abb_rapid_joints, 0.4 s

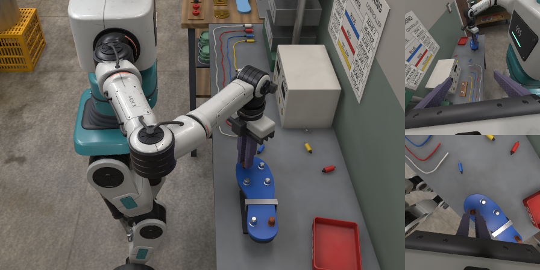R joints 91 77 -90 122 -89 91 10, 366 -340 106, 0 0 -100, 58 -82 0, 14. L joints 54 64 -3 127 -55 93 -17, 318 175 362, 18 -73 -66, -98 -14 -11, 128. Torso joints 384. Base. Camera 185 -1132 956, 6 73 -69, 100 -8 0
T_ROB_R: MoveAbsJ [91.4,76.8,-90.4,122.0,-89.4,90.7,9.8], vmax, fine, tool0;
T_ROB_R: g_MoveTo 14.1;
T_ROB_L: MoveAbsJ [53.8,63.9,-3.2,127.3,-55.4,92.6,-16.9], vmax, fine, tool0;
T_ROB_L: g_MoveTo 128.0;
Set_torso [384.3];
Set_base [0.0,0.0,0.0];

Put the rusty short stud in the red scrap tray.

T_ROB_R: MoveAbsJ [93.1,80.0,-87.9,120.1,-92.9,90.8,13.3], vmax, fine, tool0;
T_ROB_R: g_MoveTo 0.1;
T_ROB_L: MoveAbsJ [53.9,63.8,-3.3,127.3,-55.5,92.6,-16.9], vmax, fine, tool0;
